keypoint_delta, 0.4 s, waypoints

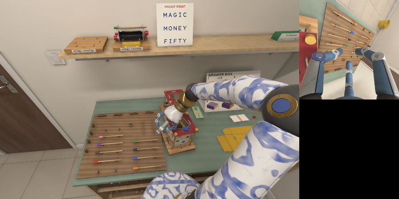R 54 551 372, -54 83 -17, -84 -53 8, 36, tips 0 -26 147, 22 13 147, -23 13 147. Base. Head -2 43. Camera 1563, 0 68 73, 100 0 0

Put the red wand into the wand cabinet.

R382517465551514509541537548t500500500i500500500m500500500 B500500500 E500500
